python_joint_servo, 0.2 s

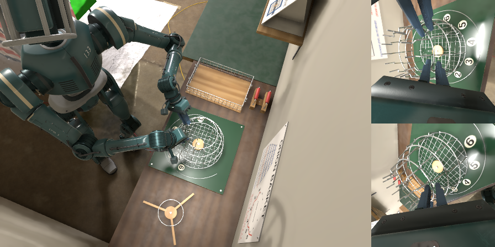R joints 56 -8 -44 63 51 -78 -113, 551 144 177, 14 57 -81, -31 -75 -59, 13. L joints 38 47 -43 121 34 -85 -34, 498 215 176, 59 -3 -80, -80 -9 -59, 13. Torso joints 467. Base. Camera 830 -195 1297, -27 32 -91, 73 68 3
right.servo_j([0.975, -0.135, -0.761, 1.100, 0.898, -1.358, -1.972])
right.gripper.move(0.013)
left.servo_j([0.658, 0.822, -0.755, 2.117, 0.601, -1.484, -0.591])
left.gripper.move(0.013)
torso.move(0.467)
base.move(0.000, 0.000, 0.000)

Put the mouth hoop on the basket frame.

right.servo_j([0.972, -0.090, -0.744, 1.172, 0.913, -1.403, -1.951])
left.servo_j([0.673, 0.814, -0.757, 2.169, 0.613, -1.536, -0.574])
